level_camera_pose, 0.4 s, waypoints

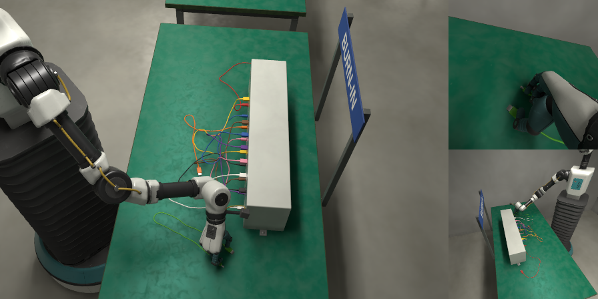R 43 1328 519, 33 94 -5, -43 11 -89, 19, tips 17 25 107, 16 74 111, 6 44 74, -10 40 66, -22 39 59. Base. Camera 1344, 3 82 57, 100 -3 0
R511832380533594495457511411019t500500500i500500500m500500500r500500500l500500500 B500500500

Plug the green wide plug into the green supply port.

R506828387526596487456499410017i501495497l501501500
